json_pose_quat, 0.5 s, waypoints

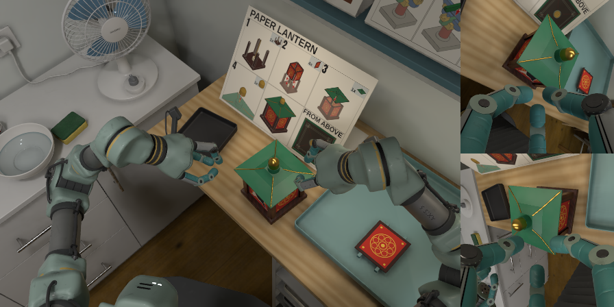R 487 -147 236, 33 48 -81, -81 -29 -51, 34, tips 0 -25 147, 21 12 146, -21 12 147. L 467 68 217, 39 -55 -74, 42 -61 67, 13, tips 0 15 146, 13 -7 146, -12 -7 147. Base. Camera -3 -176 1033, 51 22 -83, 27 -96 -8
{"right": {"position": [0.487, -0.147, 0.236], "rotation": [0.309, -0.802, 0.511, -0.012], "gripper": 0.034, "thumb": [0.000, -0.025, 0.147], "index": [0.021, 0.012, 0.146], "middle": [-0.021, 0.012, 0.147]}, "left": {"position": [0.467, 0.068, 0.217], "rotation": [0.343, 0.890, 0.280, 0.111], "gripper": 0.013, "thumb": [0.000, 0.015, 0.146], "index": [0.013, -0.007, 0.146], "middle": [-0.012, -0.007, 0.147]}, "base": [0.000, 0.000, 0.000]}

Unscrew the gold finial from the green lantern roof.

{"right": {"position": [0.484, -0.146, 0.237], "rotation": [0.309, -0.802, 0.511, -0.013], "index": [0.022, 0.012, 0.146], "middle": [-0.022, 0.012, 0.147]}, "left": {"position": [0.464, 0.069, 0.218], "rotation": [0.343, 0.890, 0.280, 0.112], "gripper": 0.014, "index": [0.013, -0.007, 0.147], "middle": [-0.013, -0.007, 0.147]}, "base": [0.027, -0.007, 0.018]}
